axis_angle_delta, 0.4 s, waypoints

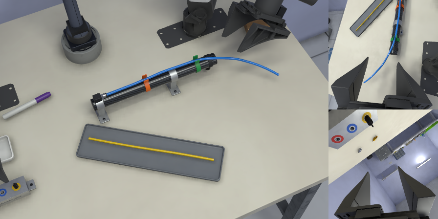R 352 -305 123, 89 25 -39, -7 90 42, 75. L 222 319 121, 28 -56 -78, -94 0 -34, 75. Camera 872 -133 1101, -48 20 -86, 41 91 -2

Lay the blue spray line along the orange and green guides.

right position: 0.0 0.0 0.0
left position: 2.6 -0.1 3.3; rotation: 0.68 -0.44 0.58 1.7
